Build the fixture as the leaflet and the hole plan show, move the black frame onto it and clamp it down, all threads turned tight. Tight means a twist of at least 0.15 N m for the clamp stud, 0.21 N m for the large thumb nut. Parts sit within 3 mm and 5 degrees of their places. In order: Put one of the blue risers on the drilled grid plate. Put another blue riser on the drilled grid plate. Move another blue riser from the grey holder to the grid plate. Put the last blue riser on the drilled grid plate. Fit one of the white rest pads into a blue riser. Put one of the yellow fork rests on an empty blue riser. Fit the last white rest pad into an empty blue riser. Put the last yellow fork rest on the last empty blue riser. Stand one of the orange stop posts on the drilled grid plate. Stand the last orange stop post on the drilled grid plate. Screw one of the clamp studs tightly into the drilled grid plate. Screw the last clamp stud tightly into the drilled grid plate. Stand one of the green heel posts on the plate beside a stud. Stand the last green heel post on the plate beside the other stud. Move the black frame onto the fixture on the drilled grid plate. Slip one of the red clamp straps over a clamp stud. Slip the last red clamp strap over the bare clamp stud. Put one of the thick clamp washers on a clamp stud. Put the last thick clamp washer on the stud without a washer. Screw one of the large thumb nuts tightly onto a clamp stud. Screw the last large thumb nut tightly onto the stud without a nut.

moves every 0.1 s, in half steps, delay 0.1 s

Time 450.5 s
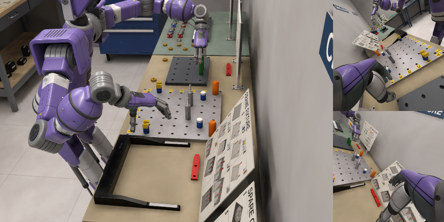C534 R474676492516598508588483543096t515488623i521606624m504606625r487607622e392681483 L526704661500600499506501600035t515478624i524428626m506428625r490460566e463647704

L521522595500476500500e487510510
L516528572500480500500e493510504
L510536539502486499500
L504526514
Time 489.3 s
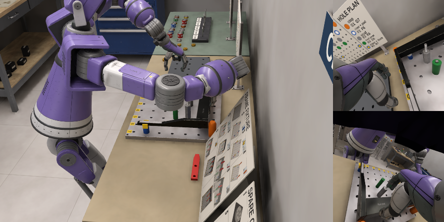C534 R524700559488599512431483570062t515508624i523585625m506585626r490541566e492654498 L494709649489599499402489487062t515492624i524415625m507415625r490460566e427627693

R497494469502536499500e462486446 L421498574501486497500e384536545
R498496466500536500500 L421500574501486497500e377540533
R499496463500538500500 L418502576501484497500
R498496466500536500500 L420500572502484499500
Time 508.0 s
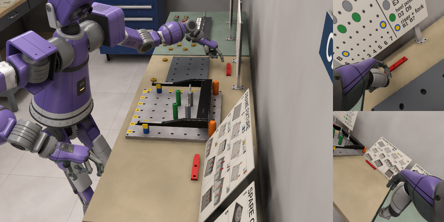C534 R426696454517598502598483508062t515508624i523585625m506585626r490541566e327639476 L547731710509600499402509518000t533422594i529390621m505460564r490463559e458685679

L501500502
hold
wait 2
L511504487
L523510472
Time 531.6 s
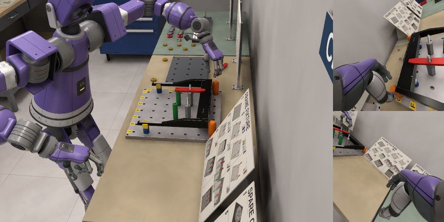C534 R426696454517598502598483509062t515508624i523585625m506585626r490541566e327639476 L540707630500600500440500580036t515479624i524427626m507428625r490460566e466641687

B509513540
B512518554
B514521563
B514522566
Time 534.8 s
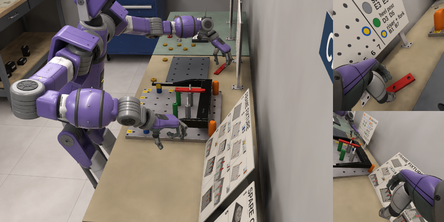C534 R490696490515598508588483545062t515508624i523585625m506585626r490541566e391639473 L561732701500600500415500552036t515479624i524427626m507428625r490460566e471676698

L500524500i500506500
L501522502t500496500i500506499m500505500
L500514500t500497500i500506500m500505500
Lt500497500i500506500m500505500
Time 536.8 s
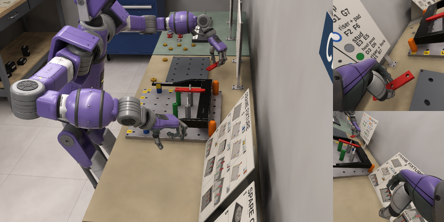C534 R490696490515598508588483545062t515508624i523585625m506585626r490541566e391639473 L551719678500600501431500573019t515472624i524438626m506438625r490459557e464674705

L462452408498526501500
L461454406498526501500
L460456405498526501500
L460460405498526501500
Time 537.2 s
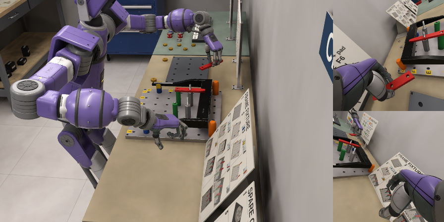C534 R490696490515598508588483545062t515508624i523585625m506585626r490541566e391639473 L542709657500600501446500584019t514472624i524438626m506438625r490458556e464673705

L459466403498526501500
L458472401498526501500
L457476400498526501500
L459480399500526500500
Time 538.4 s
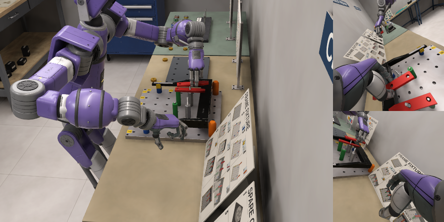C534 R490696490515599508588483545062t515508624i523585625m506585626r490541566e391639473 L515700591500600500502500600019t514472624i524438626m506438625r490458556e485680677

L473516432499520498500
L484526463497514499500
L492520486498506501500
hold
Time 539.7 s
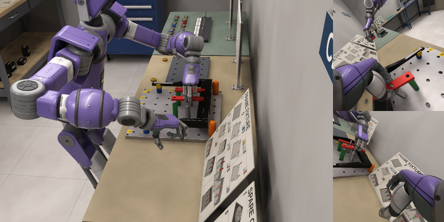C534 R490696490515598508588483545062t515508624i523585625m506585626r490541566e391639473 L510709578500600500515500599019t514472624i524438626m506438625r490458556e487685664

L500524500
L502522499
L502514499
L500504500
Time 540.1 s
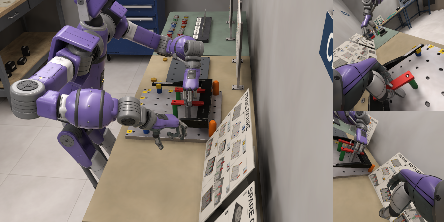C534 R490696490515598508588483545062t515508624i523585625m506585626r490541566e391639473 L510714578500600500515500599019t514472624i524438626m506438625r490458556e486687665

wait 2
Lt503482495m500504498r500499499
Lt502487497i499503500
Lt501504502i498485503m499515485r500500501
Lt500526502i496469502m499522466r500502505
Lt499535499i494462498m500519455r500501506
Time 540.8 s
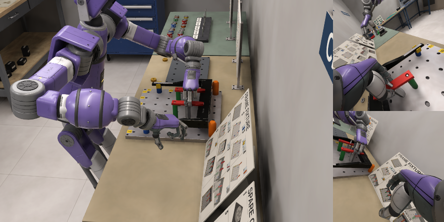C534 R490696490515598508588483545062t515508624i523585625m506585626r490541566e391639473 L510714578500600500515500599021t515472625i523436627m506438623r490457556e486688665

Lt500530497i494471495m501512462r500502508
Lt501520496i495484495m501500480
Lt501510498r500501504
Lm500501496
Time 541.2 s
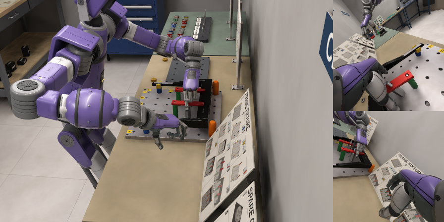C534 R490696490515598508588483545062t515508624i523585625m506585626r490541566e391639473 L510714578500600500515500599065t515507624i516398625m506456578r490460564e486688665

hold
Lm500500499
Lt500498501i500502501
Lt500493502i500507501
Lt500489501i500512500
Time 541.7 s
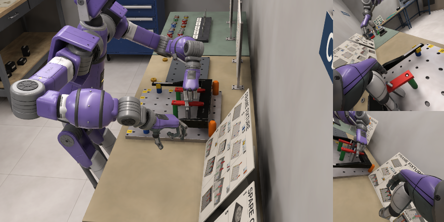C534 R490696490515598508588483545062t515508624i523585625m506585626r490541566e391639473 L510714578500600500515500599070t515512623i515398625m506456574r490460566e486688665

Lt500488501i500511498
Lt500490499i500510492
Lt500492495i500511484
Lt500491490i501511485
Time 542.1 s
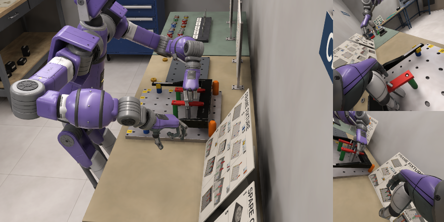C534 R490696490515598508588483545062t515508624i523585625m506585626r490541566e391639473 L510714578500600500515500599049t515499625i515413623m506456574r490460566e486688665

Lt501488483i501509489
Lt501490486i501503496
Lt501489491i500503499
Lt500497497i501503500
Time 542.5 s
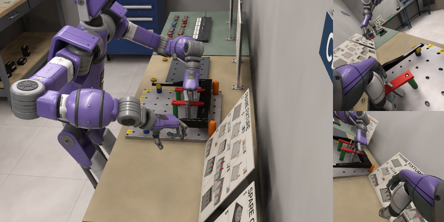C534 R490696490515598508588483545062t515508624i523585625m506585626r490541566e391639473 L510714578500600500515500599030t516485610i516425607m506456574r490460566e486688665

Lt500496499i500503500
Lt500499499
Lt500501500i500501500
Lt500501500i500501500
Lt500497500i501505499m500500498r500500499
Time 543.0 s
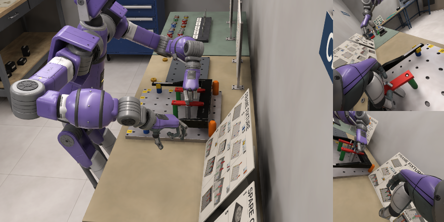C534 R490696490515598508588483545062t515508624i523585625m506585626r490541566e391639473 L510714578500600500515500599023t516480606i517428607m506456574r490460566e486688665

Lt500497500i500500501m501500500r500500501
Lt500497499i500503499m500500499r500500499
Lt501500500i499497500m500500501r500500501
L500490500i500498500
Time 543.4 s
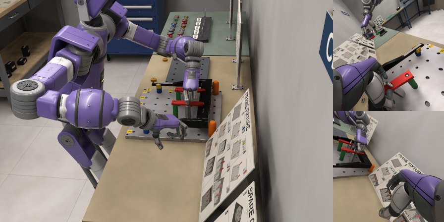C534 R490696490515598508588483545062t515508624i523585625m506585626r490541566e391639473 L510714578500600500515500599019t516477606i517431607m506456573r490460566e486688665

L500478500500498500500t500501501
L509470499500494500500
L519468500500490500500
L538472500500488500500
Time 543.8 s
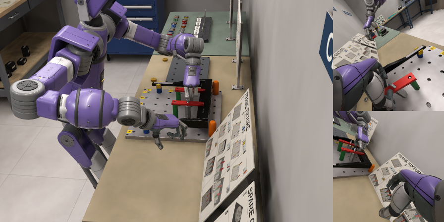C534 R490696490515598508588483545062t515508624i523585625m506585626r490541566e391639473 L511709578500600500512500599021t517478607i517428608m506456574r490460566e487686664

L557478501500486500500
L568488500500484500500
L572500498500482500500
L568516500500482500500
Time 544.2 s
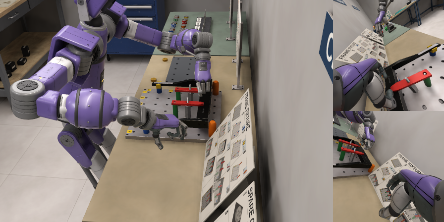C534 R490696490515598508588483545062t515508624i523585625m506585626r490541566e391639473 L523705578499600500500500600021t517478607i517428608m506456574r490460566e490682662

L566528500501482497500
L561540500501482497500
L554546500499484498500
L548552499499482498500
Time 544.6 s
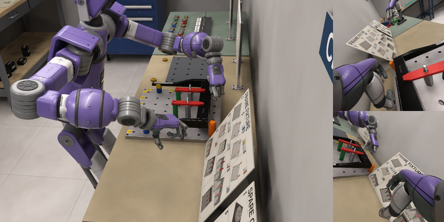C534 R490696490515598508588483545062t515508624i523585625m506585626r490541566e391639473 L537712578499600500487500599021t517478607i517428608m506456574r490460566e491681658

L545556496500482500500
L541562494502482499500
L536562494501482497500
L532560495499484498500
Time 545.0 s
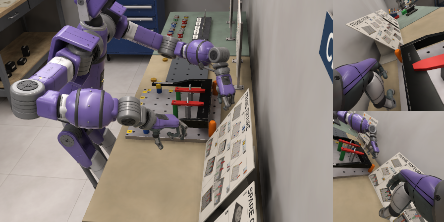C534 R490696490515598508588483545062t515508624i523585625m506585626r490541566e391639473 L547724578499600500474499597021t517478607i517428608m506456574r490460566e491684652

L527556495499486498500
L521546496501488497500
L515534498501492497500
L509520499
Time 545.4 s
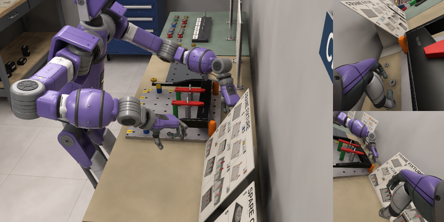C534 R491696490515598508588483545062t515508624i523585625m506585626r490541566e391639473 L553735577500600500465500594021t517478607i517428608m506456574r490460566e490686647

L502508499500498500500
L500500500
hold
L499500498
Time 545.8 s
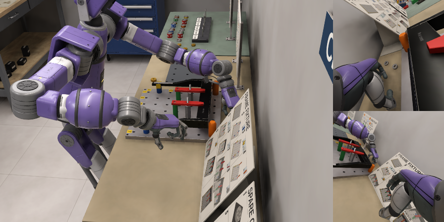C534 R490696490515598508588483545062t515508624i523585625m506585626r490541566e391639473 L553737577500600500463500593021t517478607i517428608m506456574r490460566e490687646

L496494482500508500500
L492488460500518500500
L488482442500524500500
L484482432500528500500
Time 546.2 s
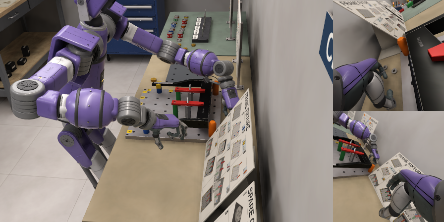C534 R490696490515598508588483545062t515508624i523585625m506585626r490541566e391639473 L552735571500600500472500596021t517478607i517428608m506456574r490460566e491685642

L486498447500526500500
L493518474500520500500
L499520494500510500500
hold
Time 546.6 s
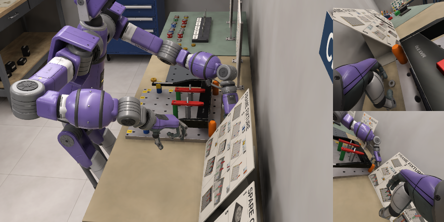C534 R490696490515599508588483545062t515508624i523585625m506585626r490541566e391639473 L550736562499600500488500599021t517478607i517428608m506456574r490460566e492681630

L500502500
hold
hold
hold
L498508492t500495500i500504500
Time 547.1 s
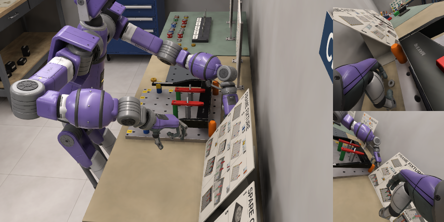C534 R490696490515598508588483545062t515508624i523585625m506585626r490541566e391639473 L550737562500600500489500599021t517478607i517428608m506456574r490460566e492680629

L496518486i500505500
L497524488t501495500
L500524496i501505500e500494488
L500516500i501505500e502492496
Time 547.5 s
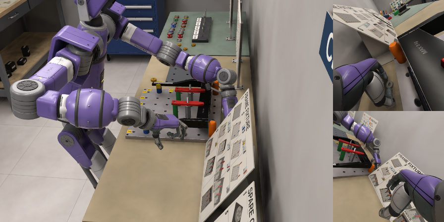C534 R490696490515598508588483545062t515508624i523585625m506585626r490541566e391639473 L549740560500600500489500599015t517474607i517432608m506456574r490460566e491680626

Lt500499499i501505500e503494501
L500500500t500498499i500505500
Lt500497500i500505500
Lt500500499i500501500
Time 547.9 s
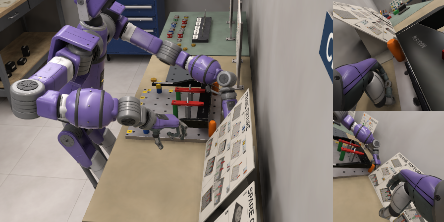C534 R490696490515598508588483545062t515508624i523585625m506585626r490541566e391639473 L549742560500600500488500599011t517472606i518437608m506456574r490460566e491679625

Lt500497499i501502498m500500498r500500498e505496504
Lt500496498i501503497m500500497r500500497
Lm500500497
L500492500t500496498i500506498m500500497r500500497
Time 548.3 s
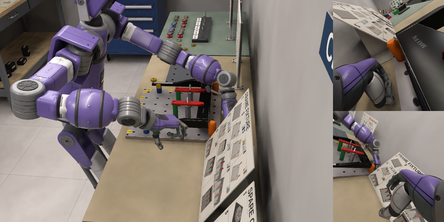C534 R490696490515598508588483545062t515508624i523585625m506585626r490541566e391639473 L549742560500600500488500599009t517471606i518438607m506456572r490460565e492678626

L498482501t500497499m500500497r500500497
L491464501i501506498m500500497
L480446503m500500497r500500497
L468430505
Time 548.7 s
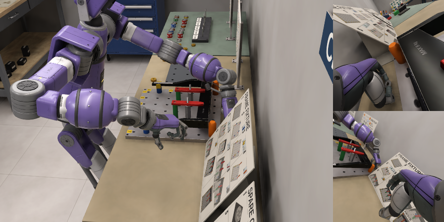C534 R491696490515598508588483545062t515508624i523585625m506585626r490541566e391639473 L549738560500600500488500599008t518470606i518438608m506456569r490460561e492679630

L460420508m500500497r500499497e512490565
L452416510e510486559
L447418516m500500497r500499498e503494555
L437432527499492503500
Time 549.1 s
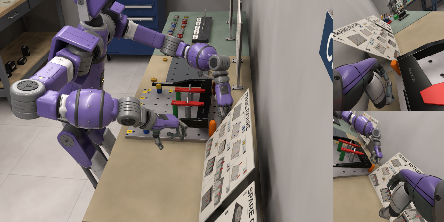C534 R490696490515598508588483545062t515508624i523585625m506585626r490541566e391639473 L540721561501600500488500599008t518470607i518438608m506456565r490459558e495677643

L430452538499482503500m500499498r500499498
L423464547501478502500
L420470549501480502500
L420474549499480503500
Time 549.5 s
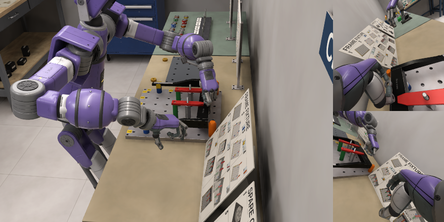C534 R491696490515598508588483545062t515508624i523585625m506585626r490541566e391639473 L525709569501600500478500597009t518470607i518438608m506455563r490458556e493679658

L428478547499480503500
L450498533501486502500
L473518517501492502500
L490518506
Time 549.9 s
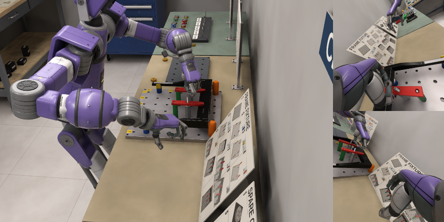C534 R490696490516598508588483545062t515508624i523585625m506585626r490541566e391639473 L510706578501600500464501593009t518470607i518438608m506455563r490458556e488681670

hold
hold
hold
L499508498
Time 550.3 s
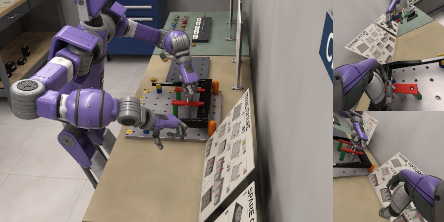C534 R490696490515598508588483545062t515508624i523585625m506585626r490541566e391639473 L509708579500600500463500593009t518470607i518438608m506455563r490458556e487682672

L499518498
L499524498
L500526500
L500526500
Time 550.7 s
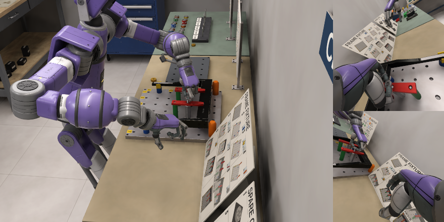C534 R490696490515598508588483545062t515508624i523585625m506585626r490541566e391639473 L509712579500600500463500593009t518470607i518438608m506455563r490458556e486684672

L500524500
L500514500
hold
hold
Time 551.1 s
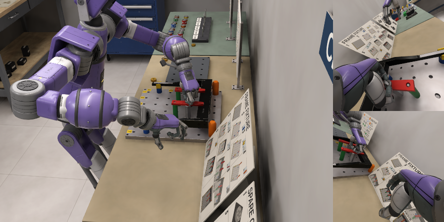C534 R490696490515598508588483545062t515508624i523585625m506585626r490541566e391639473 L509716579500600500463500593009t518470607i518438608m506455563r490458556e484686672

Lt500499499i500503499
Lt500501500i500501500
Li500499500
Lt500502500i500498500
Lt500502500i500497500
Lt500503500
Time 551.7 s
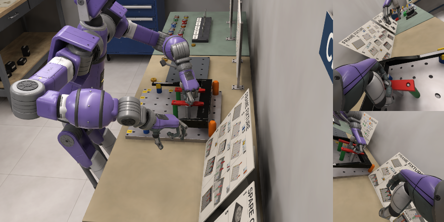C534 R490696490515598508588483545062t515508624i523585625m506585626r490541566e391639473 L509716579500600500463500593011t518472607i518436608m506455563r490458556e484686672

Lt499508501i499492499m500501504r500501504
Lt499505500i499494499m500502507r500501505
Lm500501509r500500506
Lr500501506
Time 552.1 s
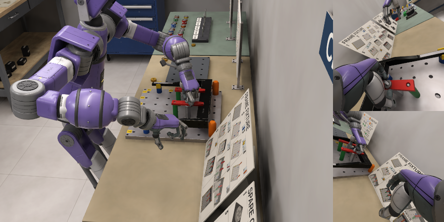C534 R490696490515598508588483545062t515508624i523585625m506585626r490541566e391639473 L509716579500600500463500593020t517478607i517429608m506457568r490459560e484686672

Lm500499504r500501505
Lm500500502
L502488499m500500502
L502468499500496500500r500500501
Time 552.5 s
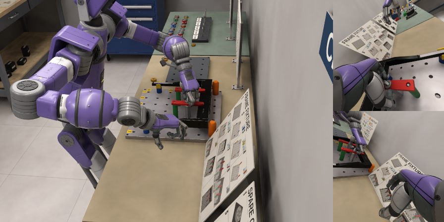C534 R490696490515598508588483545062t515508624i523585625m506585626r490541566e391639473 L509716579500600500463500593021t517478607i517429608m506457573r490460565e484686672

L515454486500488500500
L541452463500480500500
L562460444500472500500
L575470431500468500500
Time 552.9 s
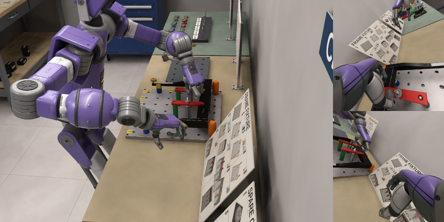C534 R490696490515598508588483545062t515508624i523585625m506585626r490541566e391639473 L515706574500600500453500588021t517478607i517429608m506457574r490460566e488682667

L577492430500468500500e526478416
L579516433501468497500
L576538444501468497500
L574556457499468498500
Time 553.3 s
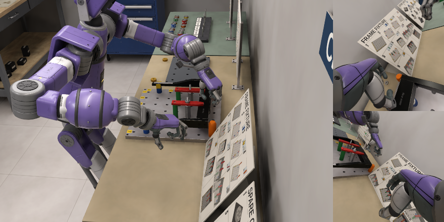C534 R490696490515599508588483545062t515508624i523585625m506585626r490541566e391639473 L532706559499600501433499575021t517478607i517429608m506457574r490459566e494678648

L576570470499468498500
L574580483500468496500
L571584489500468496500
L571586489499468498500e487500437
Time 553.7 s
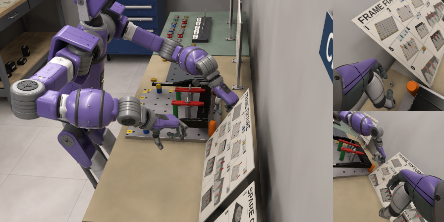C534 R490696490515599508588483545062t515508624i523585625m506585626r490541566e391639473 L548721553499600500418499557021t517478607i517428608m506457574r490459566e493680635

L560576491499474498500e492486437
L545560493501480497500e492480444
L528540497500486496500e494486459
L514520501
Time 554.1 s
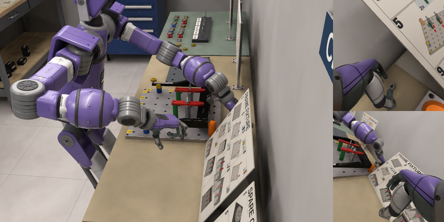C534 R491696490515599508588483545062t515508624i523585625m506585626r490541566e391639473 L559736551499600500409499541021t517478607i517429608m506457574r490459566e491677621

hold
hold
hold
hold
L496510500t500497500i500503500
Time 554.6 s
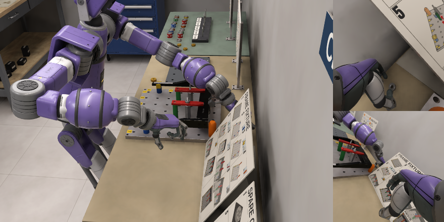C534 R490696490515598508588483545062t515508624i523585625m506585626r490541566e391639473 L560737552500600500408500540021t517478607i517429608m506457574r490459566e490677619

L494522501t501495500i501505500
L497526502e498502497
L500522500i501505500e500496493
L500512500i500505500e501496494
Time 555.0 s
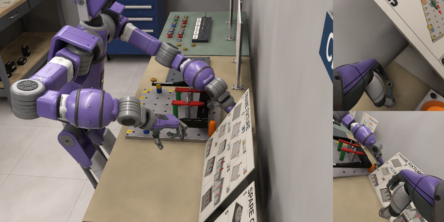C534 R490696490515598508588483545062t515508624i523585625m506585626r490541566e391639473 L560741552500600500408500540015t517474607i517433608m506457574r490459566e490678619

Lt500498499i500505500e502496499
L500500500t500498500i500505501
Lt500496500i501505500
Lt500500499i500501499e504492500
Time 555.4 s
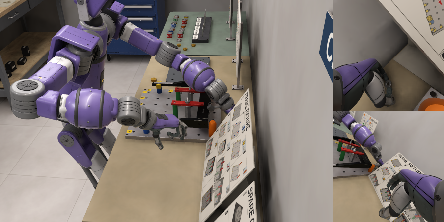C534 R490696490515598508588483545062t515508624i523585625m506585626r490541566e391639473 L560742552500600500408500540010t518472606i518438608m506457574r490459566e490677618

Lt500497498i501503498m500500497r500500498
L500502500t500496498r500500497
Lt501495498i501505498m500500497
L500492500t500496499m500500497r500500497e508490505
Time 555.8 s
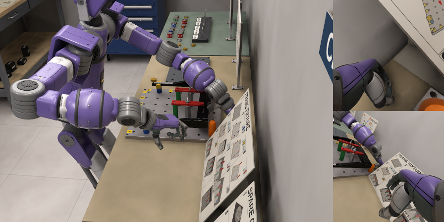C534 R490696490515598508588483545062t515508624i523585625m506585626r490541566e391639473 L560742552500600500408500540009t518471606i518438608m506457572r490459564e490676618

L498482501500502500500m500500497r500500497
L489464502500508500500m500500497
L474448504501516502500m500500497r500500497
L460430511501526502500
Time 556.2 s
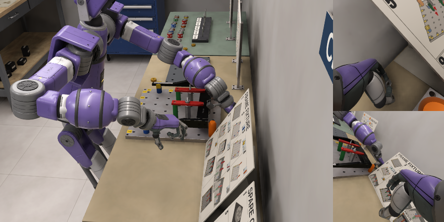C534 R491696490515598508588483545062t515508624i523585625m506585626r490541566e391639473 L558738552500600500409500542008t518470607i518438608m506456569r490459561e493674622

L449422517500532500500m500500497r500499497
L451422535498536501500
L455434553499536503500m500500497r500499498
L461446573501536502500
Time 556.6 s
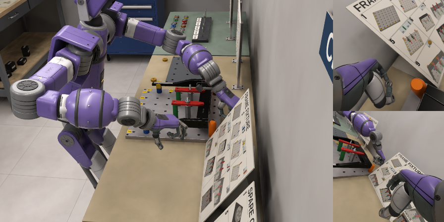C534 R490696490515598508588483545062t515508624i523585625m506585626r490541566e391639473 L549723556501600500421501561008t518470607i518438608m506456565r490459558e497670639

L462456587501536502500t500497498m500499498r500499499
L459466586499534503500
L454472582499534503500
L446478580501534502500
